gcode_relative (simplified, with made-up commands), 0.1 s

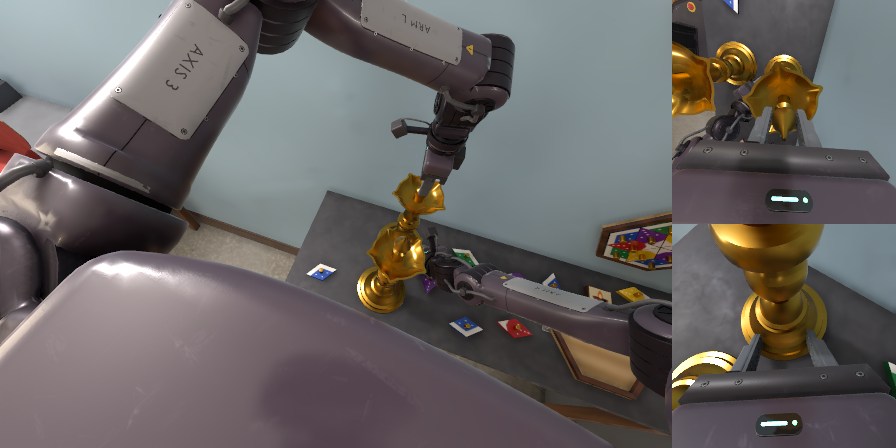R 515 -10 32, 44 47 -76, 73 -68 0, 60. L 547 24 305, 0 0 -100, 98 18 0, 33. Base. Camera 113 28 817, 43 22 -87, 45 -89 0

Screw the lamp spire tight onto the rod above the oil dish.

T1 G91 G1 X0.0 Y0.0 Z0.0 A0.0 B0.0 C0.0 S60.4
T2 G91 G1 X0.3 Y0.2 Z-0.3 A0.0 B0.0 C-11.4 S0.0
